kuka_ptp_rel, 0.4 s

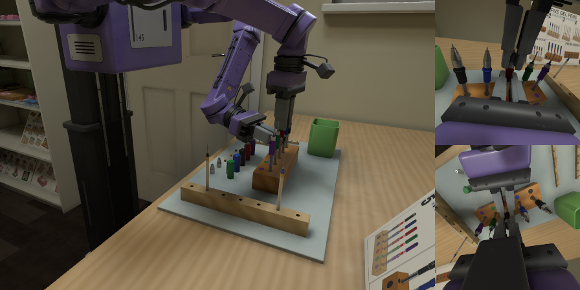R joints 96 23 73 86 -56 -91 -76, 528 -62 140, 0 0 -100, 28 96 0, 11. L joints 98 -8 36 101 -26 95 116, 524 -61 95, 93 -30 -21, -30 -95 0, 12. Torso joints 766. Base. Camera 630 -701 333, -36 86 -37, 92 39 2

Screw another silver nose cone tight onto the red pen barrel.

R: PTP_REL {A1 5.27, A2 -2.07, A3 -7.43, A4 0.14, A5 3.23, A6 6.54, A7 44.62}
R: GRIP(0.0)
L: PTP_REL {A1 -0.48, A2 -0.22, A3 -0.24, A4 -0.44, A5 -0.20, A6 0.09, A7 0.10}
L: GRIP(0.0)
SET_torso({t1 3.1})
